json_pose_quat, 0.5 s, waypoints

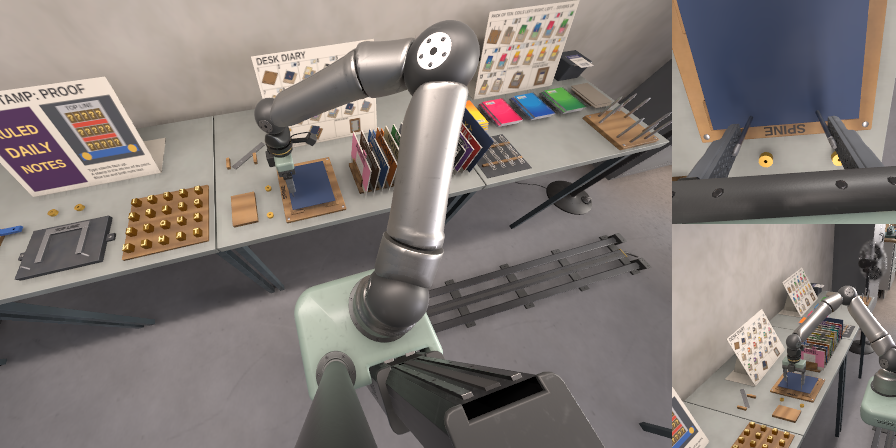R 486 149 81, 0 0 -100, -100 2 0, 84. Base. Head -16 62. Camera -6 133 653, 45 -13 -89, -27 -96 0
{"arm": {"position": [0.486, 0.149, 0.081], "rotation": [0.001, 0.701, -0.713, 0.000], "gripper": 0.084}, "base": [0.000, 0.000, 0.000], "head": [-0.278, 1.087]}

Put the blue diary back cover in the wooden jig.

{"arm": {"position": [0.487, 0.148, 0.074], "rotation": [0.001, 0.702, -0.712, 0.000], "gripper": 0.069}}
